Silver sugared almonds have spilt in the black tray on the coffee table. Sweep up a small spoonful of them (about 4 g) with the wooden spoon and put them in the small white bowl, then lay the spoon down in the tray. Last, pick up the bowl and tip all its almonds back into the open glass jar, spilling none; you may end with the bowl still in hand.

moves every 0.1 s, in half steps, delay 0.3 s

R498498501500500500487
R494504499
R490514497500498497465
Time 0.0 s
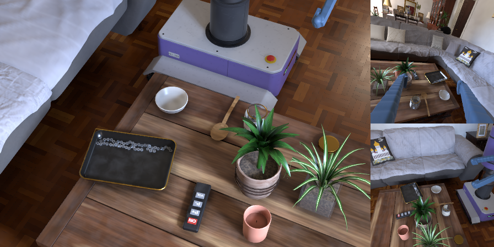C551 R570755565432552448433485573190e637592623

R481532492504494495500
R472550486504492492460
R462566483504490489468
R460576483506488488460
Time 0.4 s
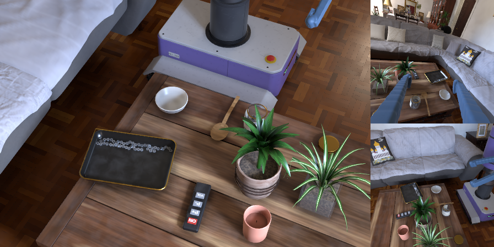C551 R569757565433553448432486572150e637593621

R460580483506488488472
R462580483506488488462
R465576486507488490500
R465574486507488490473
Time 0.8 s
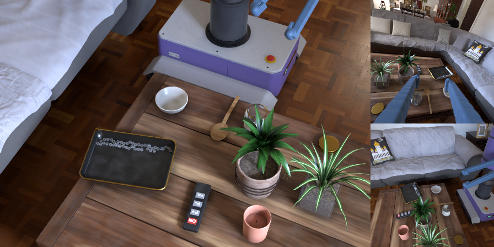C551 R560775560442560445426488566088e630604606

R465576484506488488500
R466578485506490488493
R466578485504490489500
R466582485504488489500
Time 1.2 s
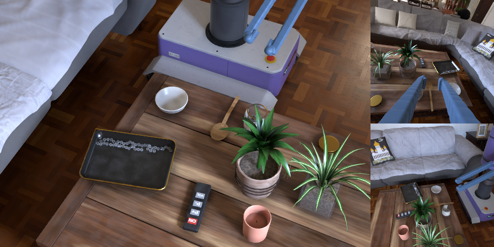C551 R552792556450567444420490559045e618618591

R465586484506488488500
R466586485506488488500
R466586485504488489500
R466590485503488488500
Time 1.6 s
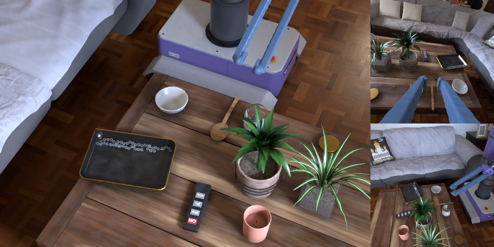C551 R546808553458571444416492554040e607630580

R466586485503490488500
R470578487504490489500
R477560490504492492500
R484538495502494493500
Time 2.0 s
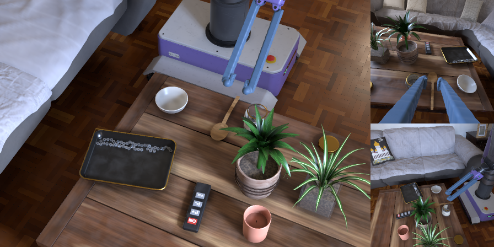C551 R538830549468576444412497547040e580650567

R492518499
hold
hold
hold
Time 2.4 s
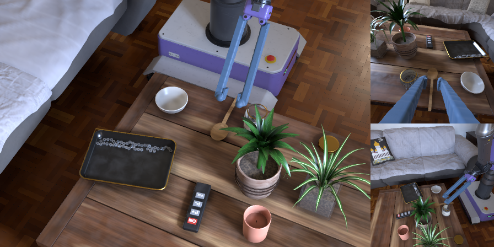C551 R534840548473579444410500543040e568657564

hold
hold
R500496500
hold
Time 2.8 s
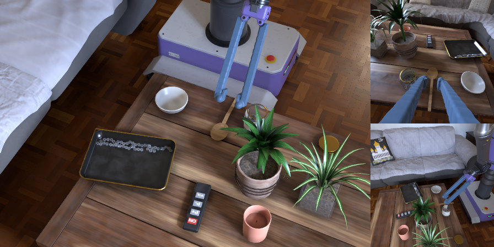C551 R534840548474579444410500543040e566658564

hold
R499498498
R497504492500498500500
R495512486
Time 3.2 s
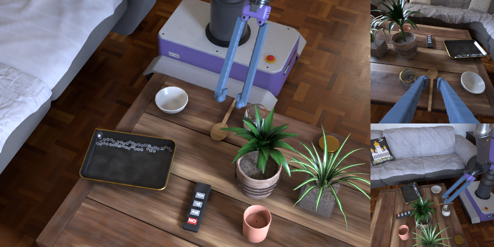C551 R534840548474579444410500543040e566658564

R494522482500498500500
R492530479500496500500
R494534485
R497532492
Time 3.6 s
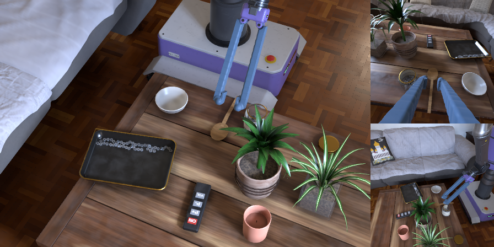C551 R533843545474579444409500542040e564660564

R500524500
R498516501
hold
R500500500
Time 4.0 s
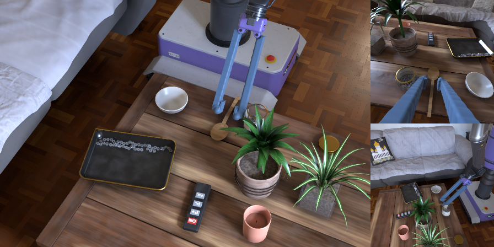C551 R532850543475579444409500541040e562667563

hold
hold
hold
R498502501
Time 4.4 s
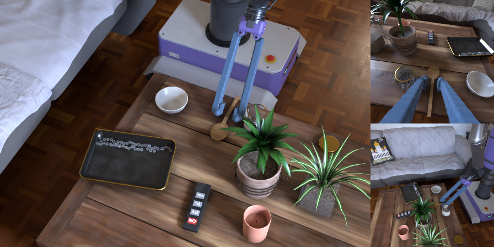C551 R532851543475579444409500541040e561668563

R498506501
R500508500
R500506500
R500498500
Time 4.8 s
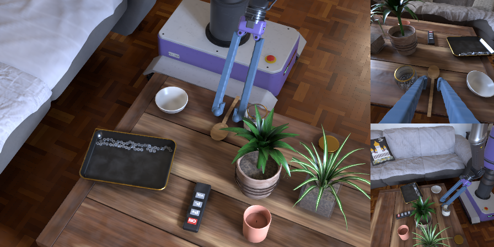C551 R532852543475579444409500541040e561669563

hold
hold
hold
hold
